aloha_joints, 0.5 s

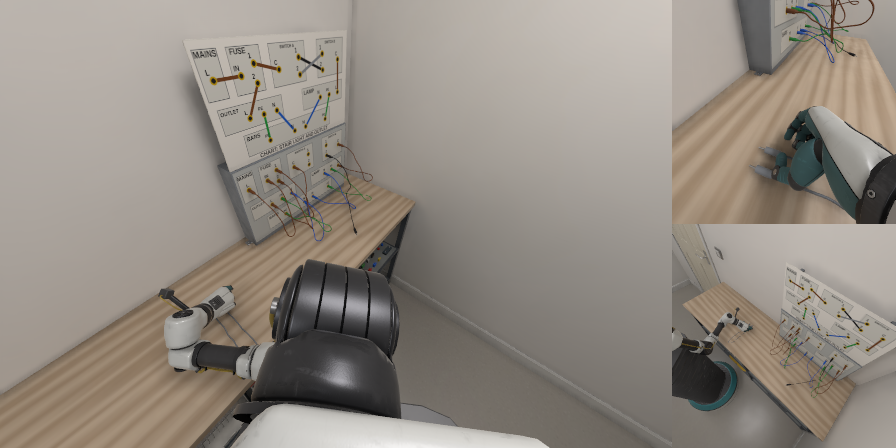R joints 11 7 70 -42 -79 139, 446 -427 27, 45 -28 -85, -51 -86 1, 11, tips 17 29 107, 17 66 108, 7 44 74, -10 40 66, -21 39 60. Torso joints 462. Base. Head -84 43. Camera 0 -86 750, 8 -73 -68, -99 -11 0
[0.186, 0.113, 1.221, -0.738, -1.380, 2.419, 0.12, 0.017, 0.029, 0.107, 0.017, 0.066, 0.108, 0.007, 0.044, 0.074, -0.010, 0.040, 0.066, -0.021, 0.039, 0.060, 0.462, 0.000, 0.000, 0.000, -1.464, 0.747]

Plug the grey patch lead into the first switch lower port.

[0.189, 0.110, 1.190, -0.744, -1.358, 2.439, 0.12, 0.017, 0.028, 0.106, 0.017, 0.066, 0.108, 0.007, 0.044, 0.074, -0.010, 0.040, 0.066, -0.021, 0.039, 0.060, 0.462, 0.000, 0.000, 0.000, -1.462, 0.747]
